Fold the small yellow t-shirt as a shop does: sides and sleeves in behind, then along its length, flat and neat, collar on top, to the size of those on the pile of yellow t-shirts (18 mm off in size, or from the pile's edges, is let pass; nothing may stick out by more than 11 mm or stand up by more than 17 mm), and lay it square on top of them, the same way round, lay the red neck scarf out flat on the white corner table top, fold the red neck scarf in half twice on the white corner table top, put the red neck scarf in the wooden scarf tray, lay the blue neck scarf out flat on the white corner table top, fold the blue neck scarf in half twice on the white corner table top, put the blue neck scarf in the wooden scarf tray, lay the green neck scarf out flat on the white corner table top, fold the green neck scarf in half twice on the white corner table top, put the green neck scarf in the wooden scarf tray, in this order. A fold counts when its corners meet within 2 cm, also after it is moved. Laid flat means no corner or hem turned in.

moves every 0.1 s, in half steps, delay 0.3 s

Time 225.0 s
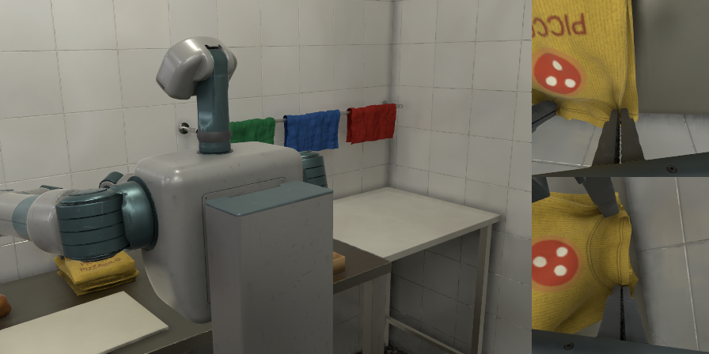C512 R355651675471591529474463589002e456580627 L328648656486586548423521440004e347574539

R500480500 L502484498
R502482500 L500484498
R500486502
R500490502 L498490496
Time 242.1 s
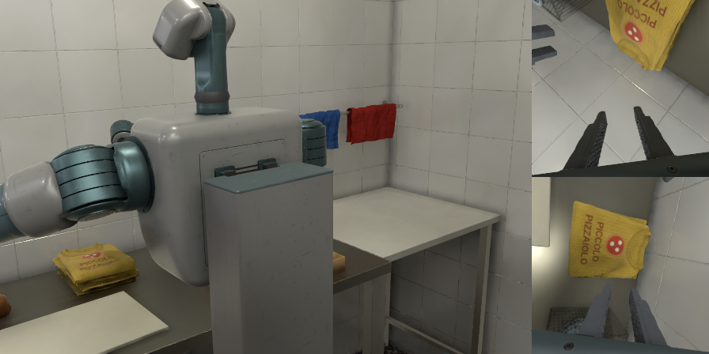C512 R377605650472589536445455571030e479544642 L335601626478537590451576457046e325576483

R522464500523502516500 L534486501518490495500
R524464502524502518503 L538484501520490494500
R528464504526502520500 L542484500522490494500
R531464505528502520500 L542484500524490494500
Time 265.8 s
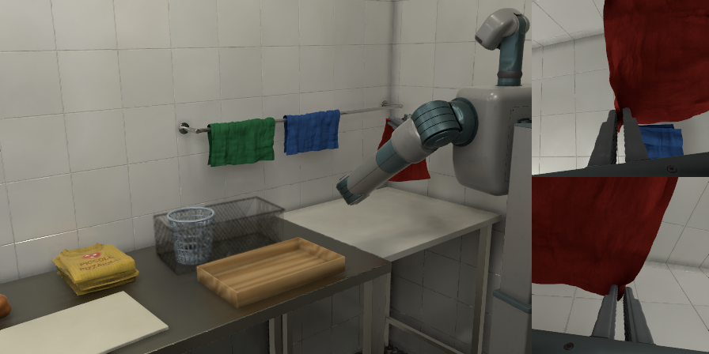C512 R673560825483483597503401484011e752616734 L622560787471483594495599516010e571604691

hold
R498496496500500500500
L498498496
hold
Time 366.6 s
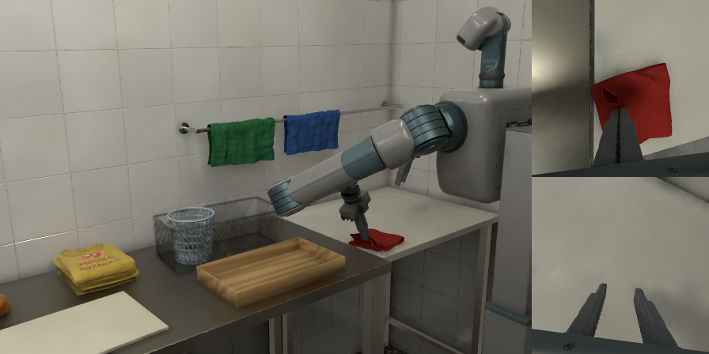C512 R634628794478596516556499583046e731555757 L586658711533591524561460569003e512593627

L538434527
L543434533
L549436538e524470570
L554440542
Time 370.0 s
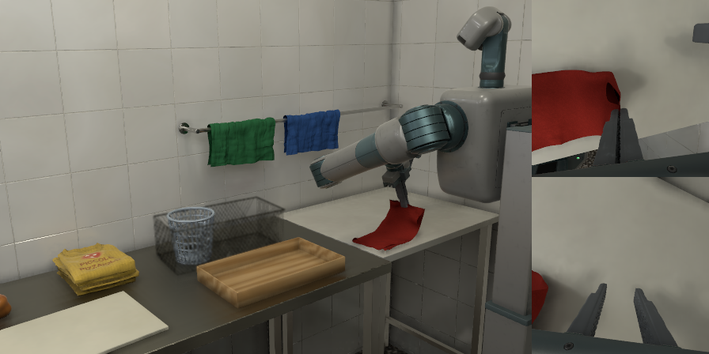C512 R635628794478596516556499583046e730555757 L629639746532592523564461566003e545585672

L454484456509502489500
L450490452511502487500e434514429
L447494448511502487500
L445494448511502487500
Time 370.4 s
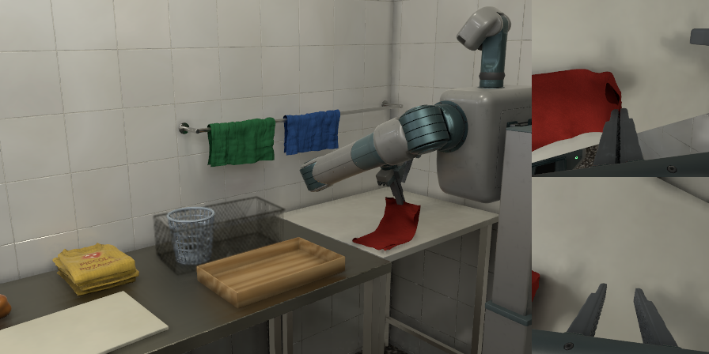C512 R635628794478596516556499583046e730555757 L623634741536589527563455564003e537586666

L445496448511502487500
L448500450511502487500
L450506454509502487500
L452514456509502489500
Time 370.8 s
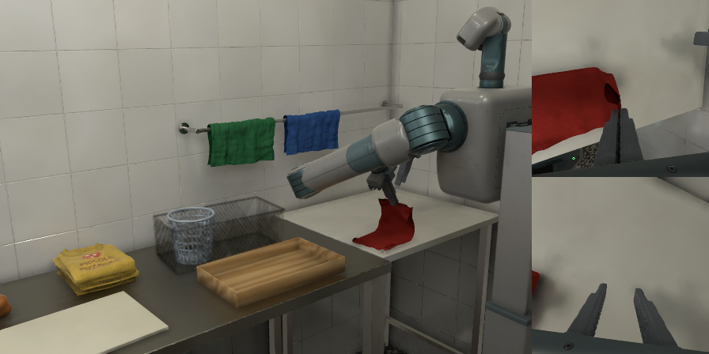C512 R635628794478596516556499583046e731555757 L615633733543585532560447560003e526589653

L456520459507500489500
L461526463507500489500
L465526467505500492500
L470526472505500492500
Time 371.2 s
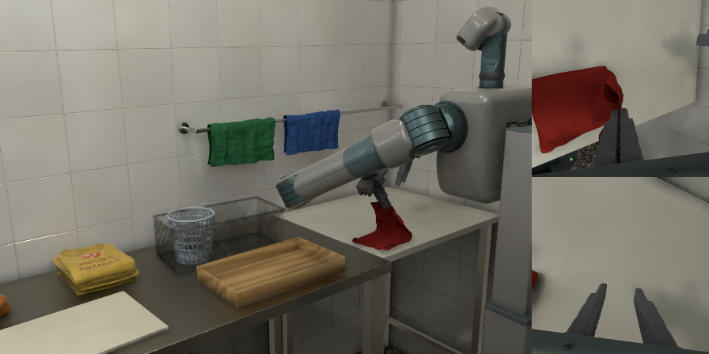C512 R635628794478596516556499583046e731555757 L607634726549580536556440557003e518592639

L476522476505500494500
L485514483
hold
hold
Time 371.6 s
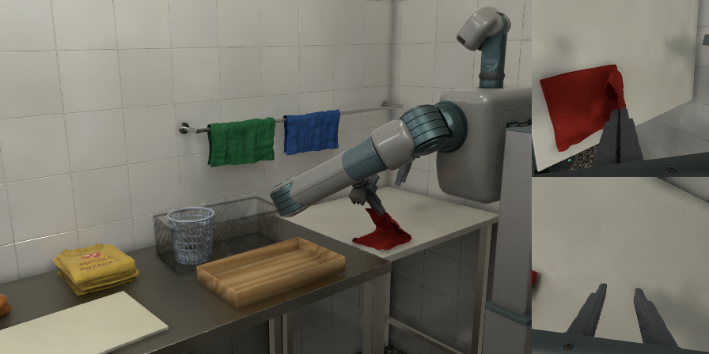C512 R635628794478596516556499583046e731555757 L601638721553576539553435555003e514595628

hold
hold
hold
L495502492
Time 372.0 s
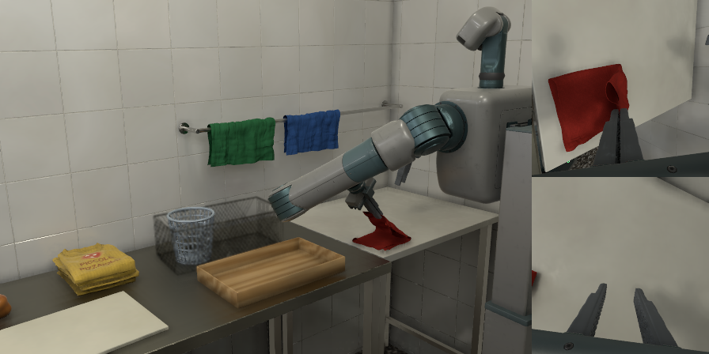C512 R635628794478596516556499583046e731555757 L599640719554574540552433554003e513596624

L489506489502500498500
L483512483
L478516480504502498500
L476520476504502498500
L474524476506502496500
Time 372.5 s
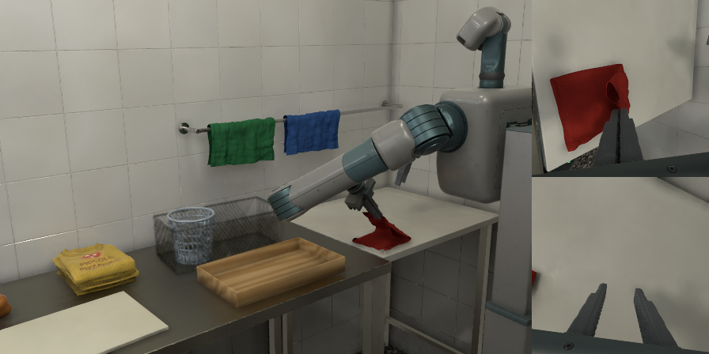C512 R635628794478596516556499583046e731555757 L598641719554574540552433553003e512596623

L474528476
L474532476506500496500e491502461
L476536476504500498500e493502464
L476538478
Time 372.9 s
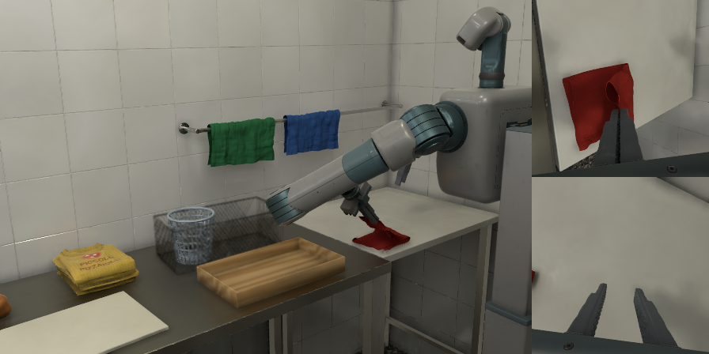C512 R635628794478596516556499583046e731555757 L594644715556572541551431551003e511597617

L480540482502502500500
L485542483
L491540489
L495538492
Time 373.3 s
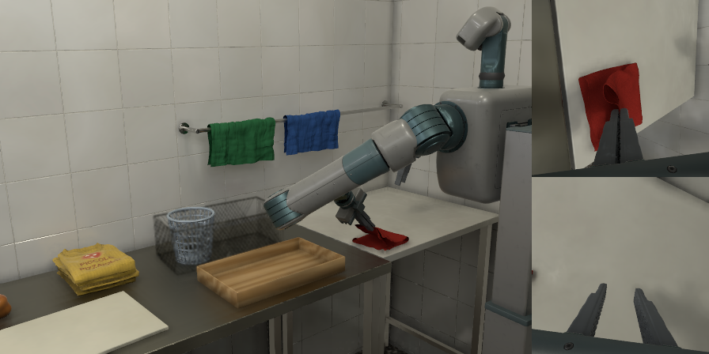C512 R635628794478596516556499583046e731555757 L591649713557570542550429550003e509597610

L498534494
L500528496
L500516498
hold
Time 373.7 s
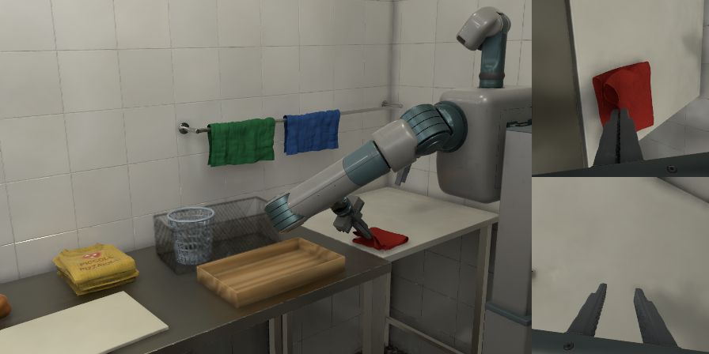C512 R634628794478596516556499583046e731555757 L588657711557570542551429549003e510599607

hold
hold
L502492498
L504484498502500498500
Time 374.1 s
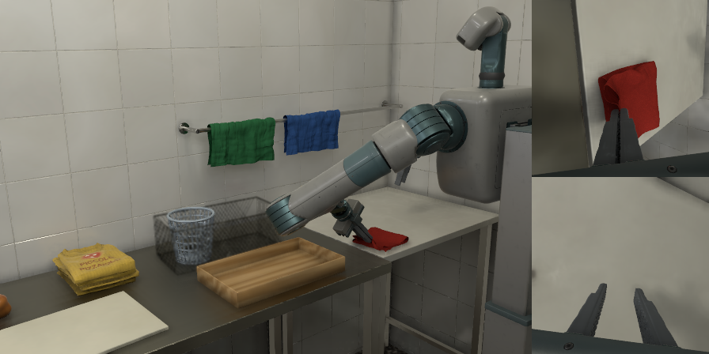C512 R634628794478596516556499583046e730555757 L588660711557570542551429549003e511601607

L506478498504500496500
L506476498505500494500
L508476497507500491500
L508480497507500491500
L512486497507500489500
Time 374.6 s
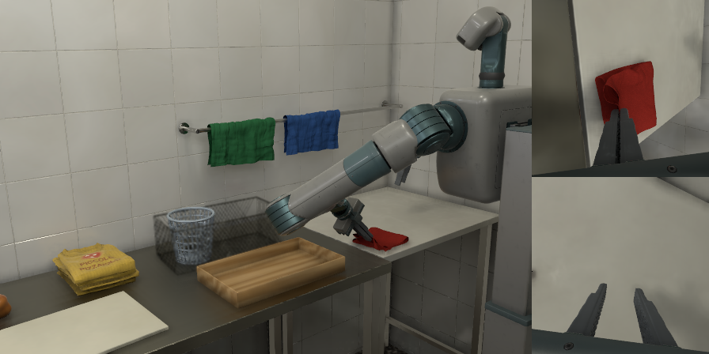C512 R634628794478596516556499583046e730555757 L589658711558569543550428549003e511600607

L512494497509500487500
L512504497509500487500
L512512499511500487500
L510516497509500489500
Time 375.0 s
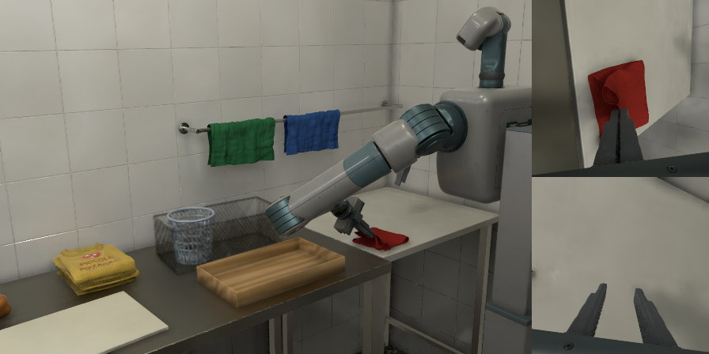C512 R634628793478596516556499583046e730555757 L590655710561565545547425546003e511600605

L506516498
L502516498504500496500
L500512498
L498510498502500498500
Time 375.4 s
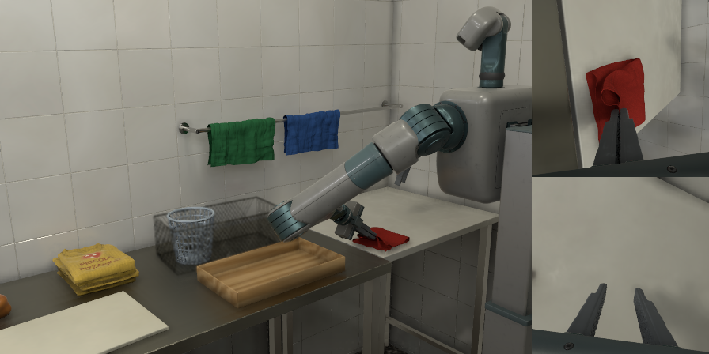C512 R634628794478596516556499583046e730555757 L592657710565559548541419542003e512603602

L494510499
L494508499
L496506498
L498502498
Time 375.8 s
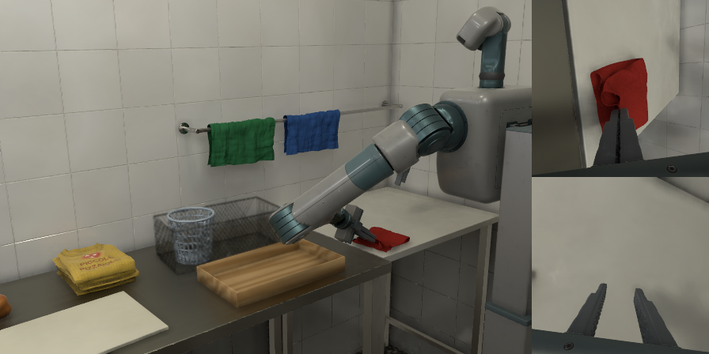C512 R634628794478596516556499583046e730555757 L592660710566556549540418541003e513605601

hold
hold
L502494500500500500512
L504490502500500500516
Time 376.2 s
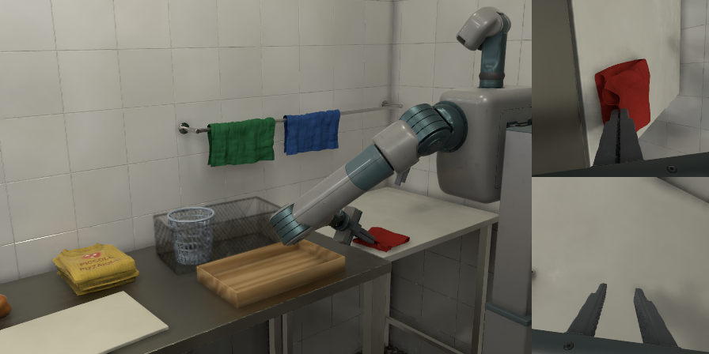C512 R634628794478596516556499583046e730555757 L591661711567556549539418541003e514605600

L504488502
L504490502
L500492498
L498494496
L491494493
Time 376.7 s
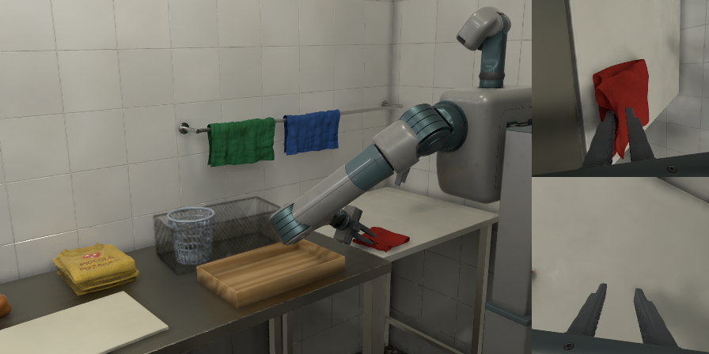C512 R634628793478596516556499583046e730555757 L591660711567556549539418541019e513605601

L489494489
L483492485
L478490480
L470484472495500508500
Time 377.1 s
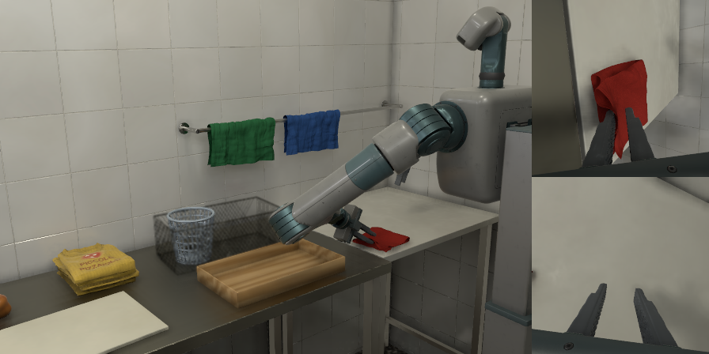C512 R634628794478596516556499583046e730555757 L591659711567556549539418541019e513605601

L461476465489500517504
L457466463484500523500e460440501
L459460465482502526504
L470456472478502528500
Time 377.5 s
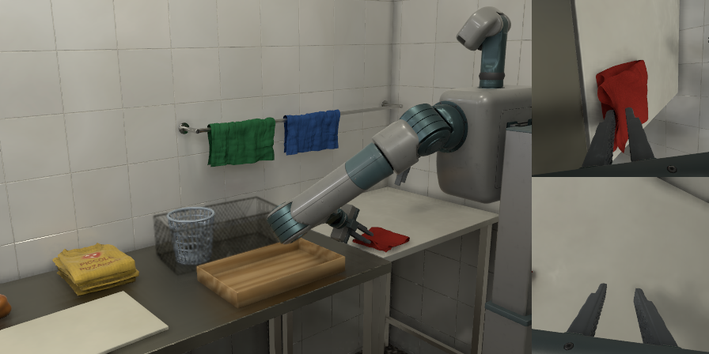C512 R634628794478596516556499583046e730555757 L588658708566557549540418541019e511603598

L483456483479502532503
L493456493479502532500
L502458498480502530500
L506462503482502526500
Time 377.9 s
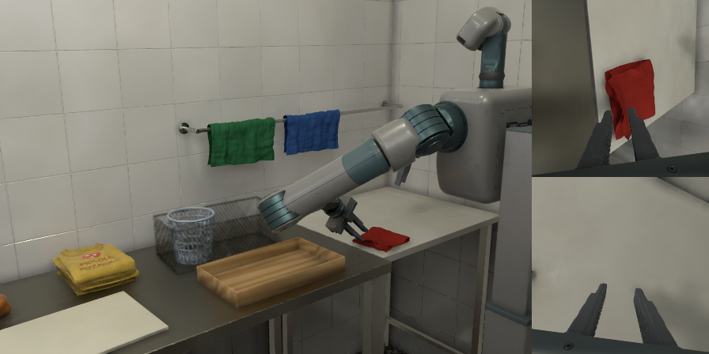C512 R634628793478596516557499583046e730555757 L581652703558570543551428548026e505593598

L508466505486502521500
L506476503491500515500
hold
hold
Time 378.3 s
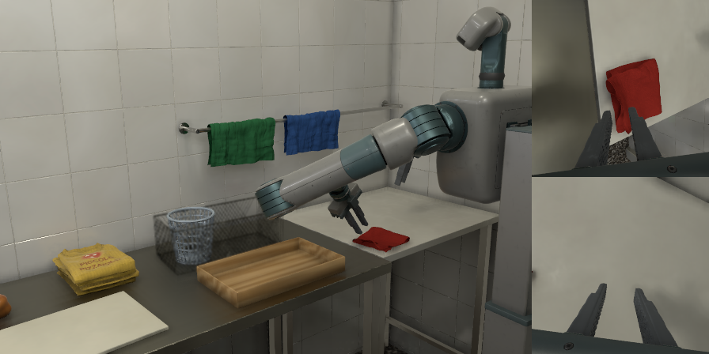C512 R634628794478596516557499583046e730555757 L580646702546583533562444555029e504588608

hold
hold
hold
L504500500498500502500
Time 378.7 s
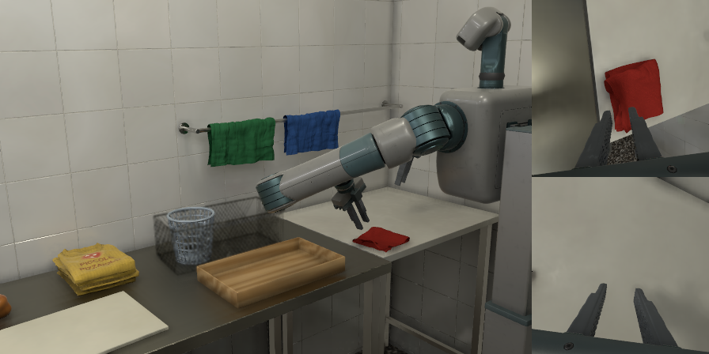C512 R635628794478596516556499583046e731555757 L581643703540587530565450557029e504586614

L506502503495500506493
L510502505493500509500
L513504507491500513487
L515508509489498513500
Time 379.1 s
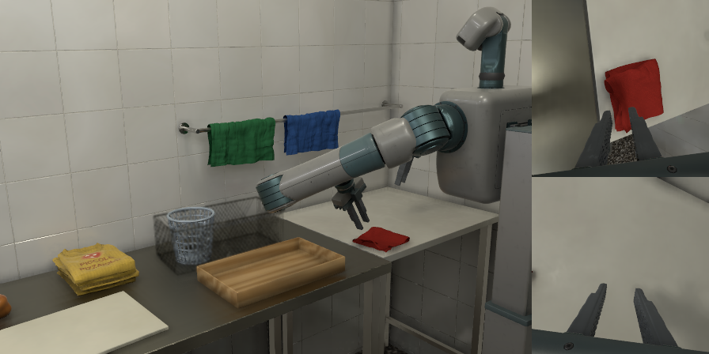C512 R634628794478596516557499583046e731555757 L581643703540587530565451557029e504586614

L515510509487498517495
L517514509485498517500
L517518509486498519492
L517520511486498519500
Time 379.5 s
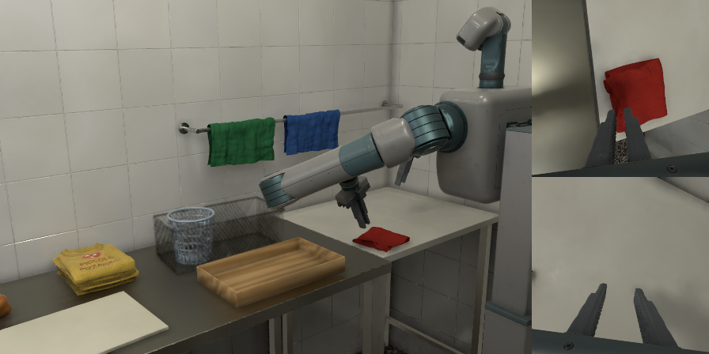C512 R634628794478596516557499583046e731555757 L583644705534591525568458560008e506586621

L519522508486500521500
L521528510486500521500
L521532510486500521500
L517538507487500517500
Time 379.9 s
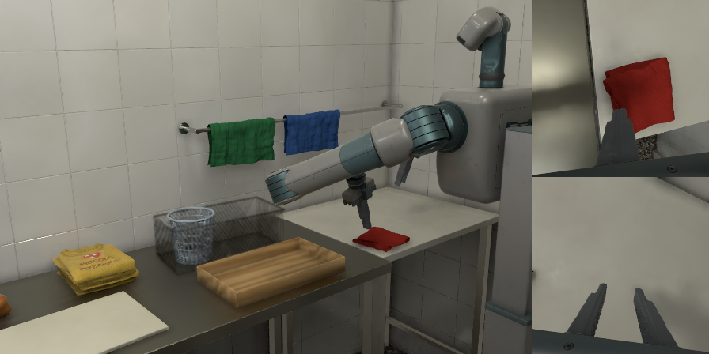C512 R635628794478596516556499583046e731555757 L586647707524595517571470564000e510586632

L510542503491500513500e529508538
L504544500
L500544498
L500542496
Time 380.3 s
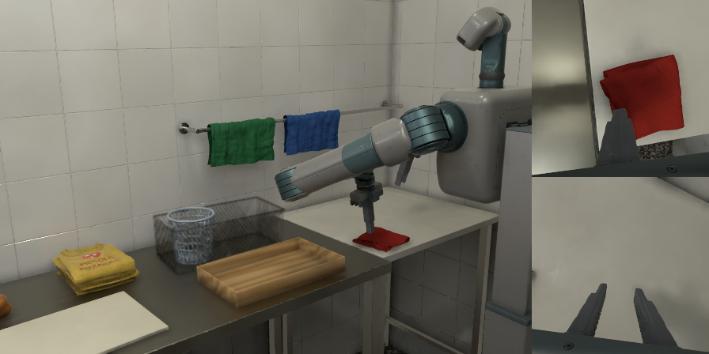C512 R635628794478596516556499583046e731555757 L589653709514599510574483565000e517587643

L498536496
L500524498
hold
hold
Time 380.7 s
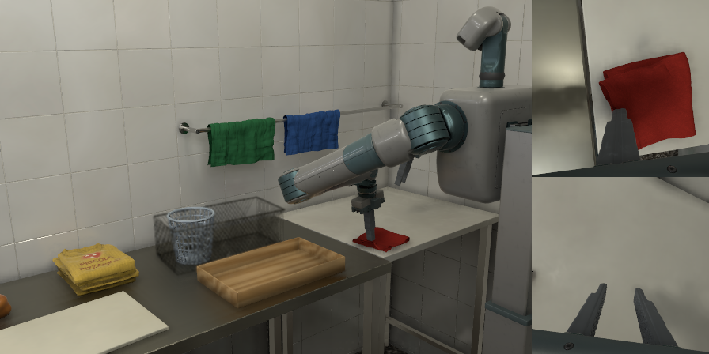C512 R635628794478596516556499583046e731555757 L589660709511599508574486565000e520590645

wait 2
L500492496
L500486496
L500478496
L500474496
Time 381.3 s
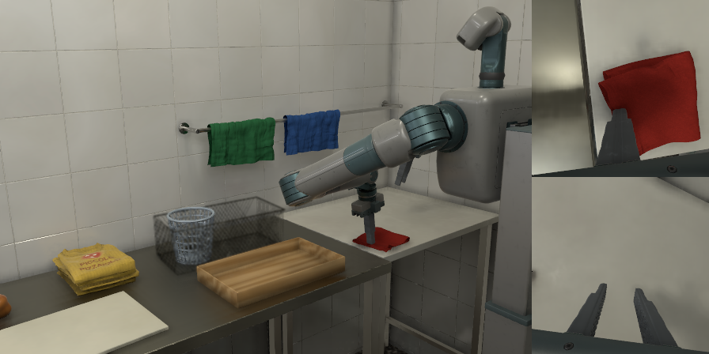C512 R635628794478596516556499583046e731555757 L590662709511599508574486565000e520591644

L502472496
L501470494
L503474494502496500500
L503478494504492498510
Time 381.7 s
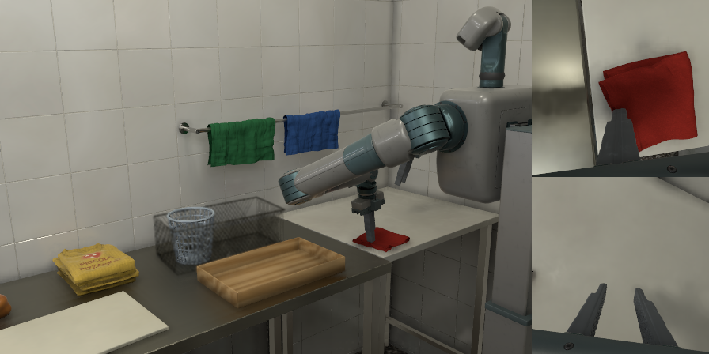C512 R635628794478596516556499583046e731555757 L590660708511599509574486565000e520590644

L507484491508482495508
L511490487513474491509
L516492481515466491500
L520494474517464489504
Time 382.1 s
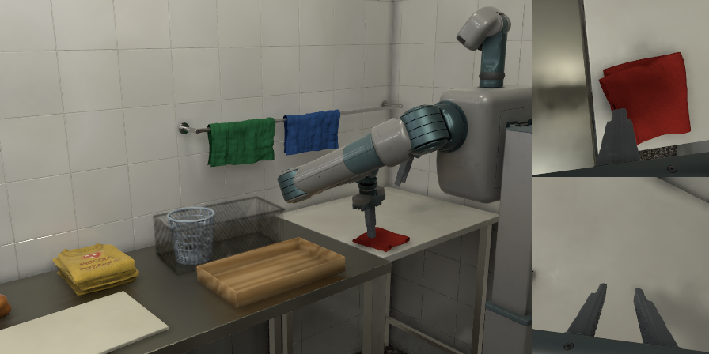C512 R635628794478596516556499583046e731555757 L590656708511599510573485567002e519589644

L524492472517464489500e494534454
L527494466517464489504e498536454
L529494463517466491500
L529494461517468491503
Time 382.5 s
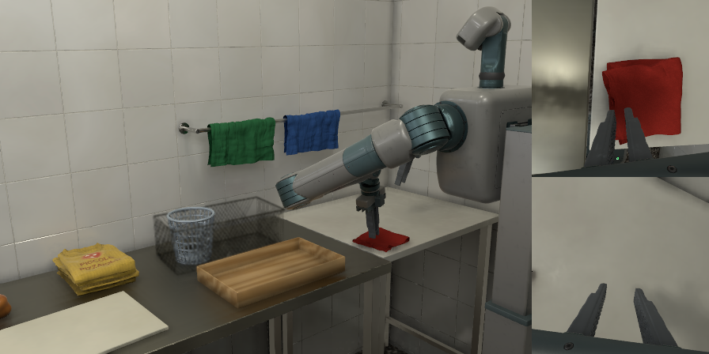C512 R635628794478596516556499583046e731555757 L592655706513598517563478575016e518593639

L529494461515470491500
L527496462513472491500
L523496466511476493500
L522498470510482495500
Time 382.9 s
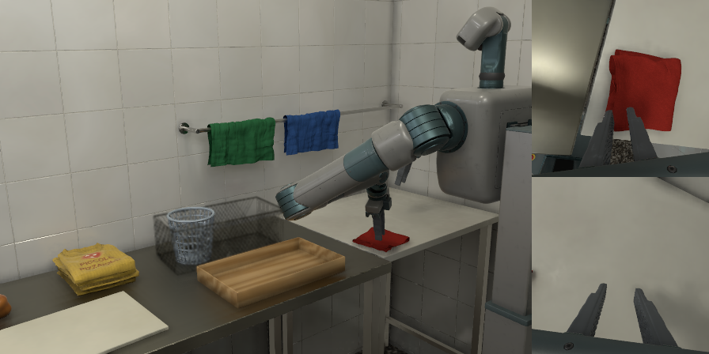C512 R635628794478596516557499583046e731555757 L597654701514594531543466583022e518599631

L514498479506488498500
L507498487502494498503
hold
hold
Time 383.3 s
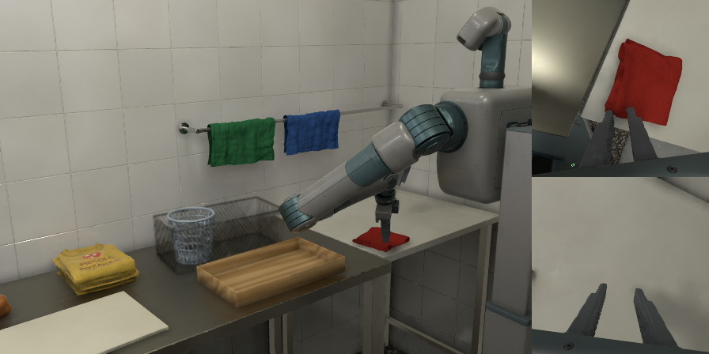C512 R635628794478596516556499583046e730555757 L601653695513591539530459586022e521606625

hold
hold
hold
L502506498
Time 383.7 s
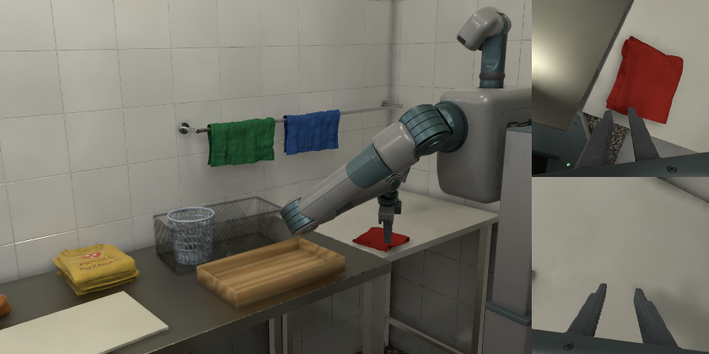C512 R635628794478596516556499583046e730555757 L602653694513591540527458587025e521607624

L502512498
L502520498
L502524500502500500497e502504496
L502528502e506504498
L502526506
L505524508
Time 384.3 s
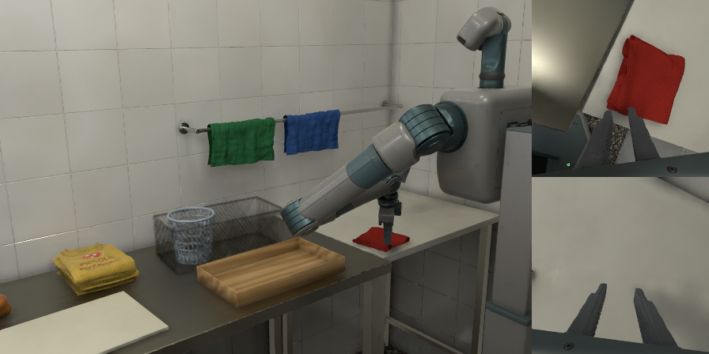C512 R635628794478596516556499583046e730555757 L602655694513591540527458587025e522608624

L503520508500500500500
hold
hold
hold
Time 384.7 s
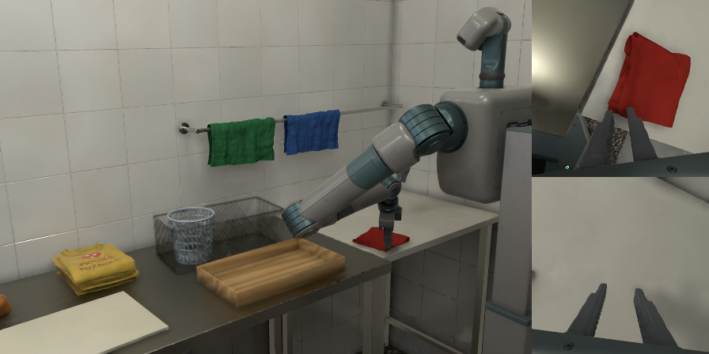C512 R635628794478596516556499583046e730555757 L602659695513590541527457586022e522609623

L500498498500500500492
hold
hold
hold
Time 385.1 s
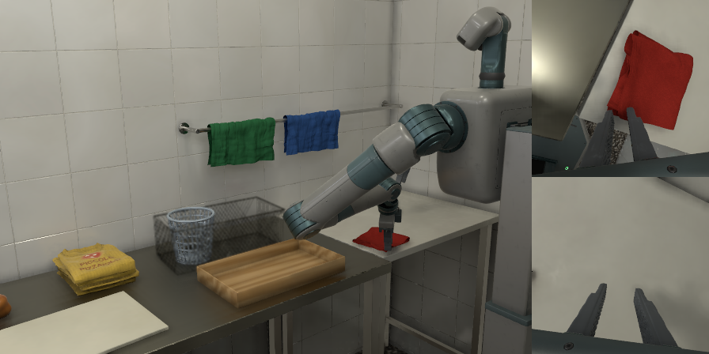C512 R635628794478596516556499583046e730555757 L603661696513591540527458586022e523610623

L500500498500500500486
hold
hold
hold
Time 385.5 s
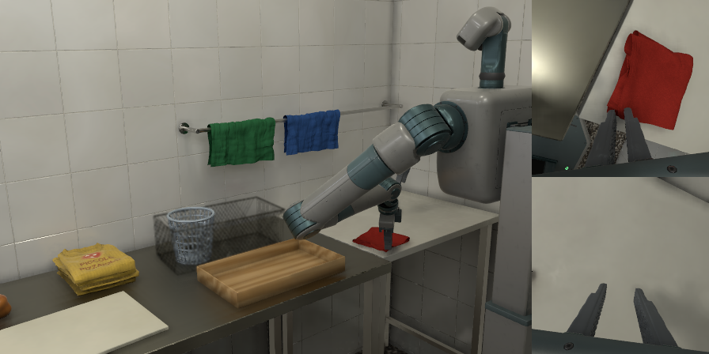C512 R635628794478596516556499583046e730555757 L603661696513591540527458586014e523610623

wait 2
L500492498506500499500
L502486500510500497500
L502478502516500495500
L502474506520500494500
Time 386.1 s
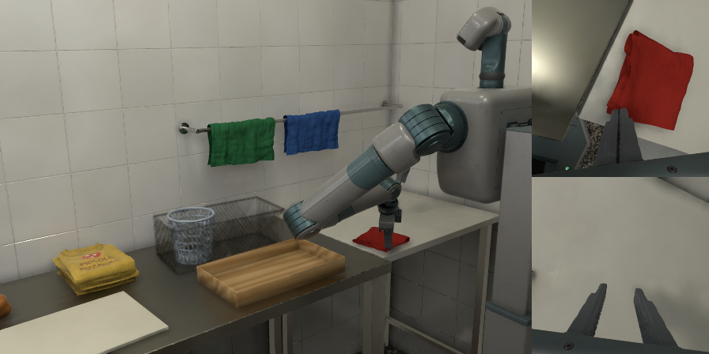C512 R635628794478596516556499583046e730555757 L603661696513591540527458586001e523610623

L503470508525500492500
L503468512527500492500
L503468514529500492500
L507466515531500491500
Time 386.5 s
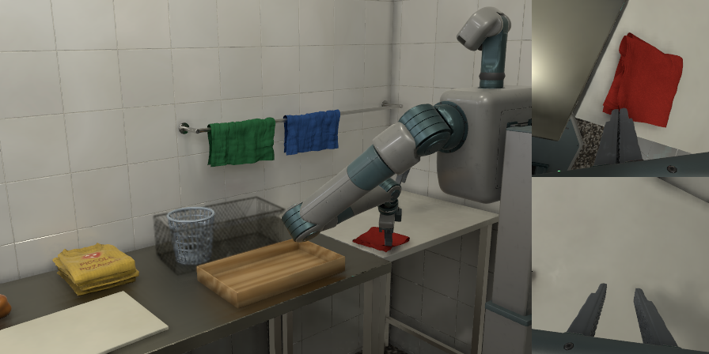C512 R635628794478596516556499583046e730555757 L603658697515587548526450583001e522610620

L508468519531500489500
L510470525533500489500e498510458
L511470531531500489500e501510466
L511472537531500491500e508514473
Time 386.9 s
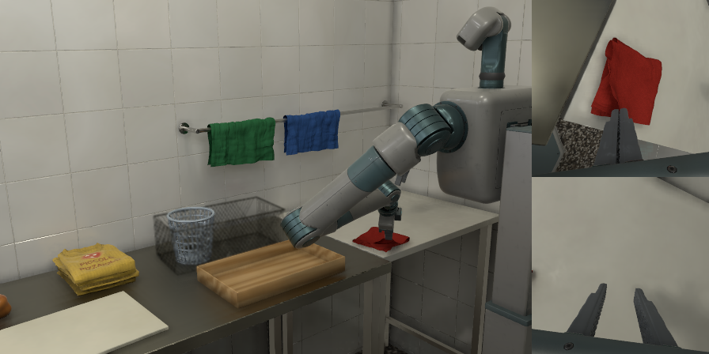C512 R635628794478596516556499583046e730555757 L604654699519579559524438575001e521612612

L513476539529500492500e512516479
L513480541525500492500e515518485
L513482537522500494500e515518491
L511486531518500495500e513516493
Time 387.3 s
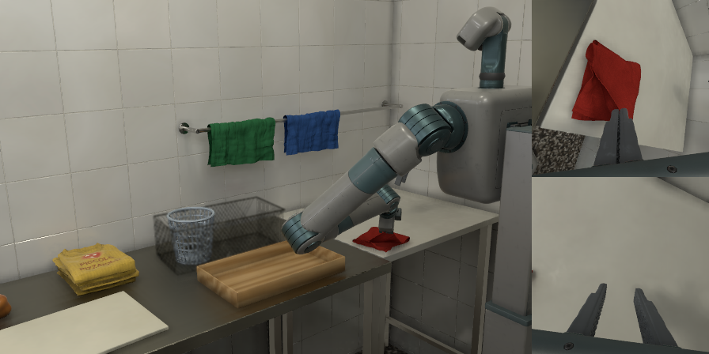C512 R635628794478596516556499583046e730555757 L605649705523565573519424562001e522614606

L508490519514500497500
L503494510508500497500
hold
hold
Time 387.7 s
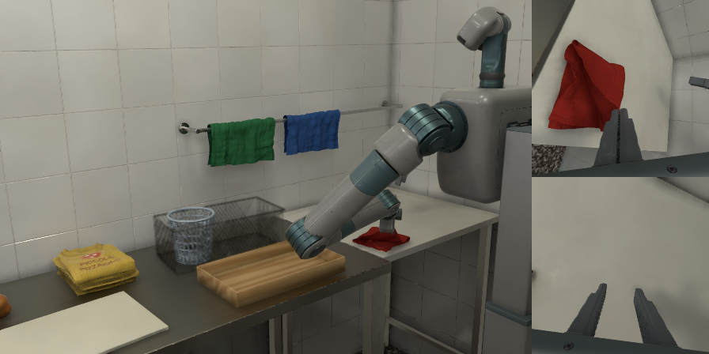C512 R635628794478596516556499583046e730555757 L607646711525555580517416552001e524617605

hold
L500496500506500498500
L498494502512500497500
L496490504520500494500
L497488506525500492500
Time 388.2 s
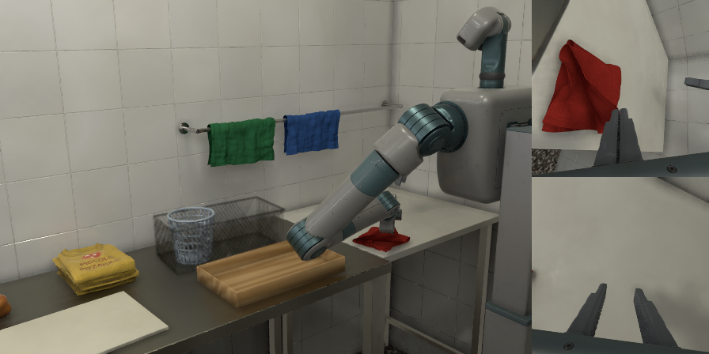C512 R635628794478596516556499583046e730555757 L608646712526553581516415550001e525618604

L497486508529500492500
L497484508531500491500
L495484508531500491500
L497486506529500492500
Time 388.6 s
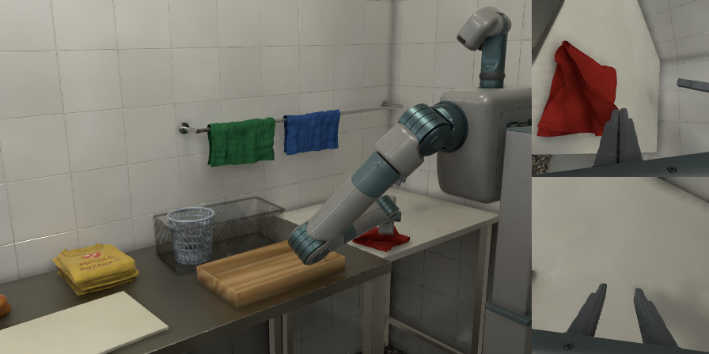C512 R635628794478596516556499583046e730555757 L607645713527547584514412545001e526620599

L497488506527500492500
L498488504521500492500e533524463
L498492500516500495500
hold
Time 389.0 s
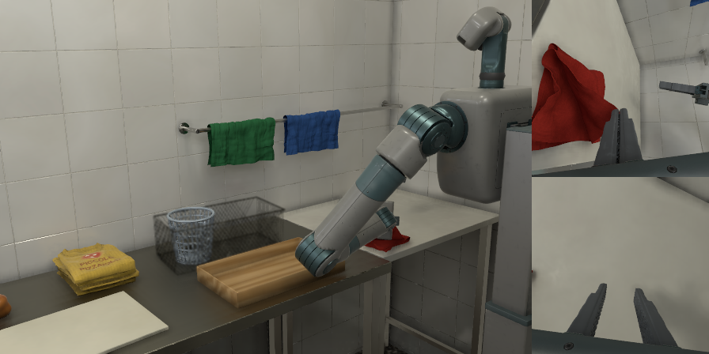C512 R635628794478596516556499583046e730555757 L607643715529529591509404528001e531624590

hold
hold
hold
L498500494496500500500
